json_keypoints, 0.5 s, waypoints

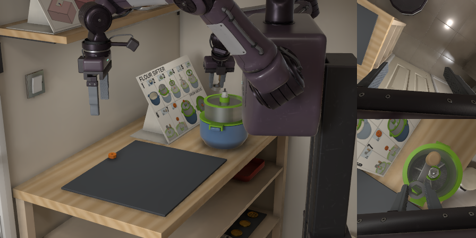R 215 -689 261, 10 -35 -93, -97 -23 -2, 31. L 492 144 465, 0 0 -100, 0 100 0, 110. Base. Camera 198 1490 927, 7 -93 -35, -100 -7 0
{"right": {"points": [202.7, -647.3, 372.4, 239.8, -683.4, 261.2, 189.8, -695.1, 260.1]}, "left": {"points": [492.1, 143.8, 584.8, 491.8, 209.0, 464.9, 491.8, 79.0, 464.7]}, "base": [0.0, 0.0, 0.000]}

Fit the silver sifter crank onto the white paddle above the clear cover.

{"right": {"points": [174.5, -706.0, 368.2, 191.1, -730.0, 251.3, 171.7, -735.0, 251.3]}, "left": {"points": [491.9, 143.8, 585.2, 491.6, 209.1, 465.4, 491.7, 79.1, 465.1]}, "base": [-0.1, 0.1, 0.000]}
